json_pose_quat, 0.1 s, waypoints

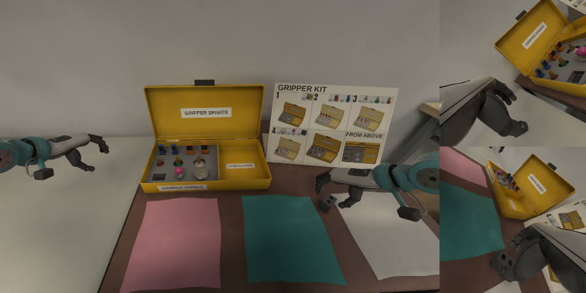R 356 -408 56, 0 0 -100, 89 46 0, 45, tips 15 17 125, 21 77 126, 4 77 125. L 629 261 117, 23 -14 -96, -84 48 -27, 50, tips 15 -14 125, 21 -79 126, 4 -80 126. Base. Head -14 41. Camera 171 -21 497, 73 -19 -66, -25 -97 0
{"right": {"position": [0.356, -0.408, 0.056], "rotation": [0.000, -0.522, -0.853, -0.001], "gripper": 0.045, "thumb": [0.015, 0.017, 0.125], "index": [0.021, 0.077, 0.126], "middle": [0.004, 0.077, 0.125]}, "left": {"position": [0.629, 0.261, 0.117], "rotation": [0.067, -0.497, 0.857, -0.118], "gripper": 0.050, "thumb": [0.015, -0.014, 0.125], "index": [0.021, -0.079, 0.126], "middle": [0.004, -0.080, 0.126]}, "base": [0.000, 0.000, 0.000], "head": [-0.250, 0.720]}

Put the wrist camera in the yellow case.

{"right": {"position": [0.355, -0.409, 0.046], "rotation": [-0.001, -0.516, -0.857, 0.002], "gripper": 0.046, "thumb": [0.015, 0.016, 0.125], "middle": [0.004, 0.076, 0.125]}, "left": {"thumb": [0.015, -0.014, 0.124], "index": [0.021, -0.079, 0.125]}, "base": [0.000, -0.001, 0.000], "head": [-0.252, 0.720]}
